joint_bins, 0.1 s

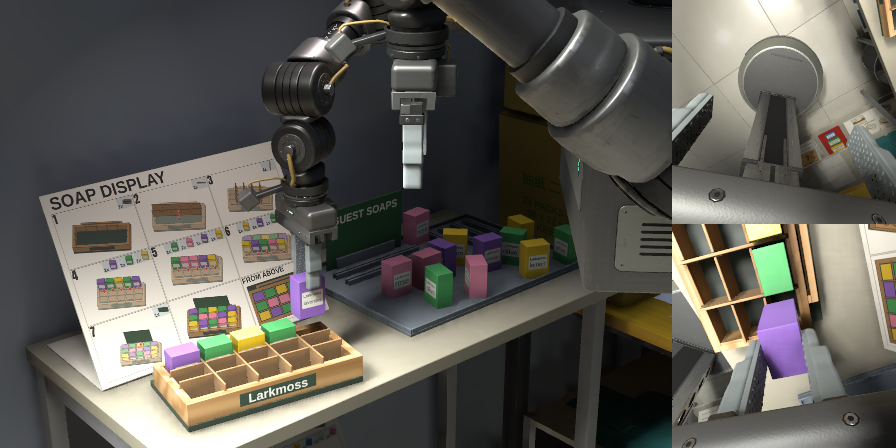R joints 93 35 -113 107 -69 -4 -55, 488 -258 143, 1 0 -100, 58 -81 0, 29. L joints 129 10 -86 131 -69 35 -140, 313 51 428, 0 0 -100, 0 -100 0, 110. Torso joints 875. Base. Camera 259 1253 821, 11 -92 -36, -99 -11 -2

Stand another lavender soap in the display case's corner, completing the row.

124 127 127 125 130 125 127 57 128 128 128 128 128 128 128 255 128 128 128 128
